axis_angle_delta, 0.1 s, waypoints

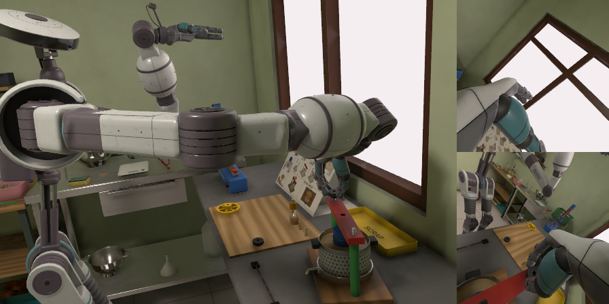R 729 -432 222, 3 7 -100, -23 97 6, 24, tips 21 32 153, 34 72 155, 9 80 155. L 610 95 720, 71 -68 -17, -69 -72 3, 119, tips 21 14 152, 30 -130 154, 6 -130 154. Base. Camera 109 -1245 631, 35 90 -26, 92 -38 -11

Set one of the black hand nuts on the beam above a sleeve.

right position: 0.0 0.0 -0.5; gripper: 0.9; thumb: 0.0 1.8 -0.4; index: -0.2 -0.8 -0.2; middle: -0.1 -1.0 -0.3
left position: 0.0 0.0 0.0; index: 0.0 0.0 0.0; middle: 0.0 0.0 0.0
base: -0.1 0.0 0.0
